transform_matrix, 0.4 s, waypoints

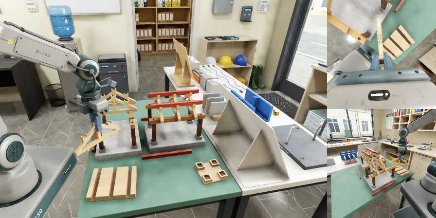R 321 150 215, 0 1 -100, 84 -55 0, 12. Base. Camera 606 -452 637, -6 87 -49, 100 7 0
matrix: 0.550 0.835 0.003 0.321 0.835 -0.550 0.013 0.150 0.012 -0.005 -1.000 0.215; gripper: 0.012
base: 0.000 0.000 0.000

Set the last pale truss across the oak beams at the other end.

matrix: 0.864 0.504 -0.004 0.321 0.504 -0.864 0.017 0.223 0.005 -0.017 -1.000 0.269; gripper: 0.000
